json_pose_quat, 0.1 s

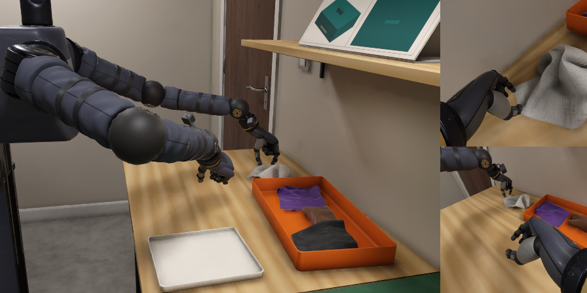R 470 -57 92, -25 56 -79, 92 40 0, 12, tips 15 27 124, 15 66 126, 7 43 74, -10 40 66, -22 39 60. L 739 231 28, 0 0 -100, -100 1 0, 19, tips 15 -23 124, 15 -71 126, 6 -44 74, -10 -41 66, -22 -39 60. Base. Camera 265 -1173 520, 20 94 -28, 98 -20 2
{"right": {"position": [0.470, -0.057, 0.092], "rotation": [0.274, -0.518, -0.791, -0.177], "gripper": 0.012, "thumb": [0.015, 0.027, 0.124], "index": [0.015, 0.066, 0.126], "middle": [0.007, 0.043, 0.074], "ring": [-0.010, 0.040, 0.066], "little": [-0.022, 0.039, 0.060]}, "left": {"position": [0.739, 0.231, 0.028], "rotation": [0.000, -0.703, 0.712, -0.003], "gripper": 0.019, "thumb": [0.015, -0.023, 0.124], "index": [0.015, -0.071, 0.126], "middle": [0.006, -0.044, 0.074], "ring": [-0.010, -0.041, 0.066], "little": [-0.022, -0.039, 0.060]}, "base": [0.000, 0.000, 0.000]}

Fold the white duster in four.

{"right": {"middle": [0.007, 0.042, 0.073], "ring": [-0.010, 0.041, 0.066], "little": [-0.021, 0.039, 0.060]}, "left": {"position": [0.739, 0.230, 0.021], "rotation": [0.001, -0.702, 0.712, 0.001], "gripper": 0.020, "index": [0.015, -0.070, 0.126], "ring": [-0.010, -0.041, 0.065], "little": [-0.021, -0.039, 0.060]}}
